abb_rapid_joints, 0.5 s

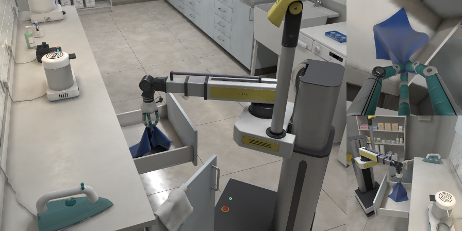R joints -16 78 78 2 -91 -118, 617 171 847, -3 4 -100, -70 72 5, 7, tips 0 -10 147, 11 6 146, -11 6 147. Torso joints 613. Camera -251 1560 1963, 39 -74 -55, -90 -44 -3
MoveAbsJ [-15.7,78.5,78.5,2.4,-91.1,-118.3], vmax, fine, tool0;
g_MoveTo 6.8;
Set_thumb [0.0,-9.5,146.6];
Set_index [10.6,6.2,146.2];
Set_middle [-10.8,6.2,146.7];
Set_torso [613.2];

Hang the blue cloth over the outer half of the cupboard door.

MoveAbsJ [-12.7,82.8,82.8,21.1,-99.7,-118.3], vmax, fine, tool0;
g_MoveTo 0.0;
Set_thumb [0.0,-0.7,142.3];
Set_index [1.2,0.1,140.8];
Set_middle [-0.8,0.4,141.6];
